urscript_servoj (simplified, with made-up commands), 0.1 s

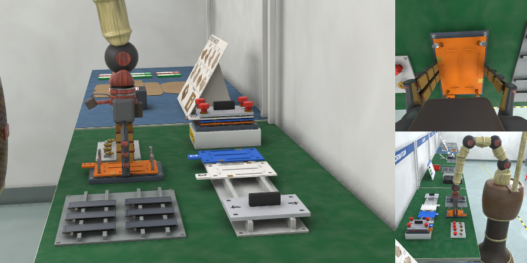R joints -7 31 49 91 1 9 6, 478 57 824, -1 0 -100, -1 -100 0, 115. Torso joints 385. Base. Camera 469 -1563 1277, 12 97 -22, 99 -12 -2
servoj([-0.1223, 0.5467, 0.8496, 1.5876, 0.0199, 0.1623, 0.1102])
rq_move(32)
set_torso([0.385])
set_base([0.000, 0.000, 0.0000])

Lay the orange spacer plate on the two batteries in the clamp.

servoj([-0.1224, 0.5517, 0.8473, 1.5870, 0.0151, 0.1613, 0.1150])
rq_move(11)
set_base([0.000, 0.000, 0.0001])
